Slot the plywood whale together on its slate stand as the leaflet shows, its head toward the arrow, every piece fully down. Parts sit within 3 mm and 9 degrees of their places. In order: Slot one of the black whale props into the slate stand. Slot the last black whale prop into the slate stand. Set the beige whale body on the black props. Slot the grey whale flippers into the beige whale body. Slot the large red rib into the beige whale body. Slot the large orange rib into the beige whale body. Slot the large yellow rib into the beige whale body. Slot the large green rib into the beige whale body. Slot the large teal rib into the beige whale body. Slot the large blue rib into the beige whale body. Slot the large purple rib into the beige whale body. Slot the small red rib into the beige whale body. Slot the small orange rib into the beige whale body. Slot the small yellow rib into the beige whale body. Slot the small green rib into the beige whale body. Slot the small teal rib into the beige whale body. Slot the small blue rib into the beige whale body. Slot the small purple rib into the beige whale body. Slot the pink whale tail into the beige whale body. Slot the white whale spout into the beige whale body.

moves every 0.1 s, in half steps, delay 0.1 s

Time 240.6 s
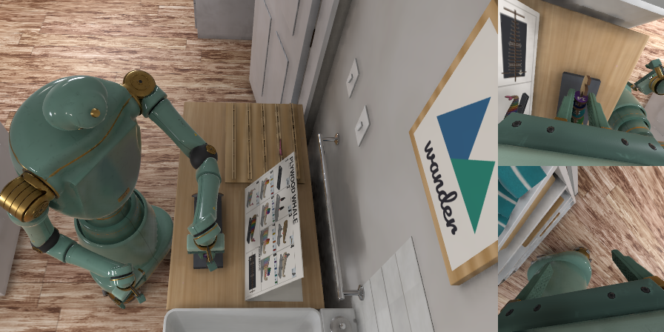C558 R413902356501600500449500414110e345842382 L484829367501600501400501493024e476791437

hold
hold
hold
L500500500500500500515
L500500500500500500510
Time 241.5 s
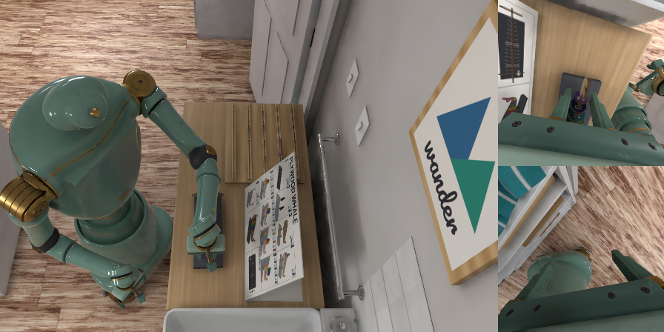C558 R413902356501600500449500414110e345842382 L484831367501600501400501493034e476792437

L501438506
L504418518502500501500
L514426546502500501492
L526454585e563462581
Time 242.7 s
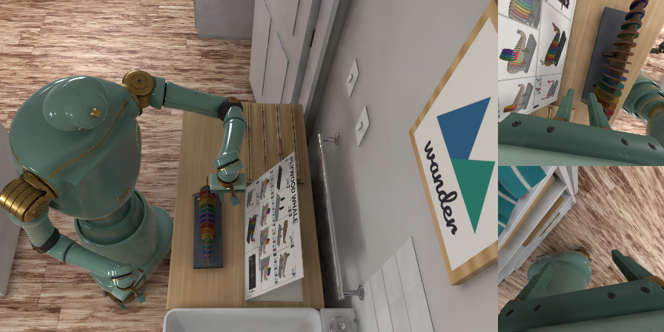C558 R413902356501600500449500414110e345842382 L499814415501600499400501494026e496782484

L542504628e478500617
L546504626e470502608
L551504622e465500598
L556504618502500501500e464498585
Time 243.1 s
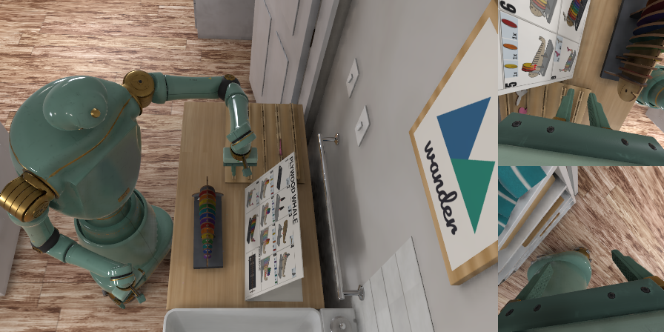C558 R413902356501600500449500414110e345842382 L509815441501600499400501495026e492781509

L568506615e466500569
L580504605500502500500
L593504590
L607504573
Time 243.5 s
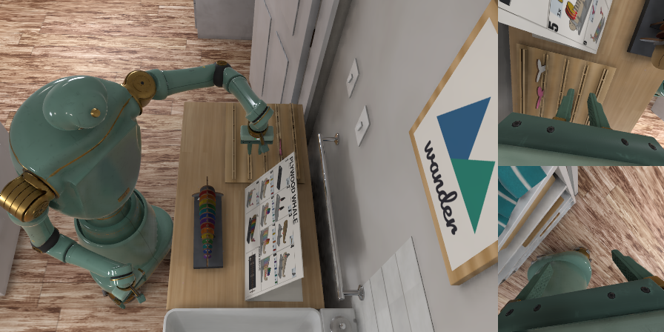C558 R413902356501600500449500414110e345842382 L525816467500600499400500496026e485781524

L609520557
L596548544
L567570530
L531576515e496548478
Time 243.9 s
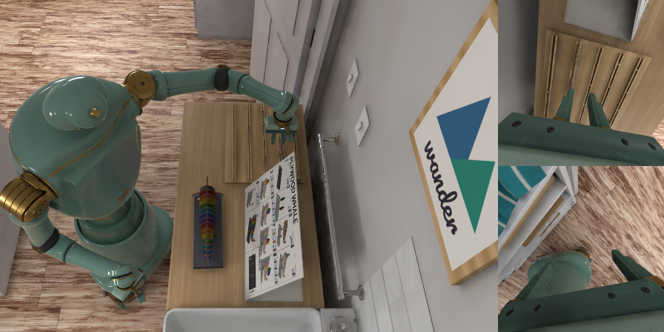C558 R413902356501600500449500414110e345842382 L544820477499600499400499496026e488784518

L509562504
L500542500
L500520500
hold
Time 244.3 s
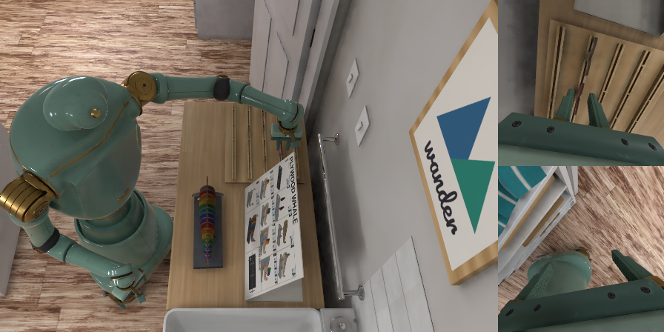C558 R413902356501600500449500414110e345842382 L548833479499600499400499496026e487792515

hold
hold
L498518499
L498538499500502497500
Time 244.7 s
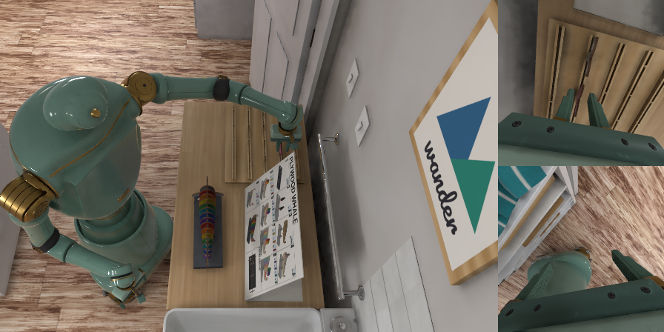C558 R413902356501600500449500414110e345842382 L548834479500600500400500496026e486792515

L498538499
L500524500
L500512500
L498504499500500500474
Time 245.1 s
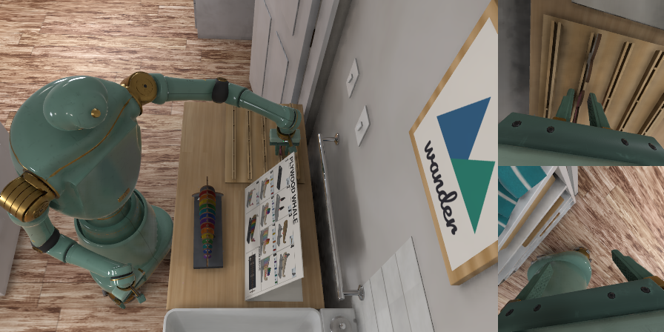C558 R413902356501600500449500414110e345842382 L548842479501600500400501497026e485796515

hold
L500498500
L500498500
L500494500
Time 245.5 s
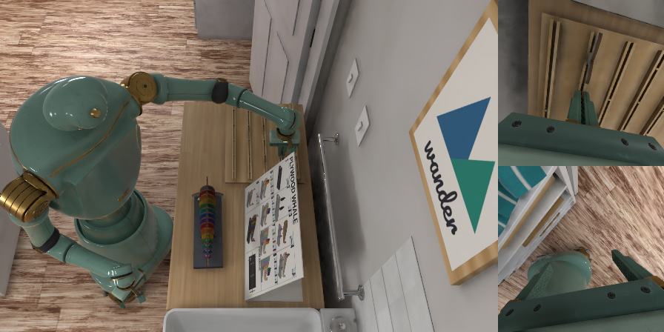C558 R413902356501600500449500414110e345842382 L548842479501600500400501497003e485796515

L500472500
L500446500
L500420500
L496406499502498501500
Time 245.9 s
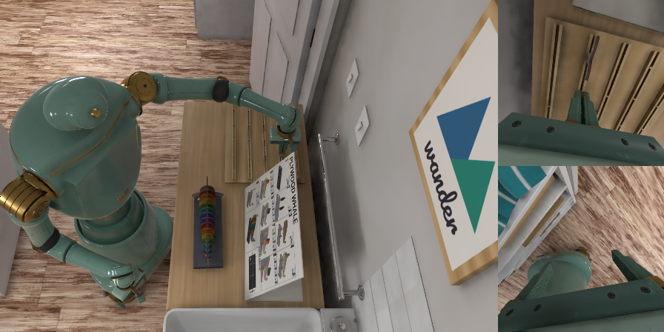C558 R413902356501600500449500414110e345842382 L548836479501600499400501497003e486793516

L481404489500492503500
L459414476499484502500
L429442452499472502500
L405468430500460503500
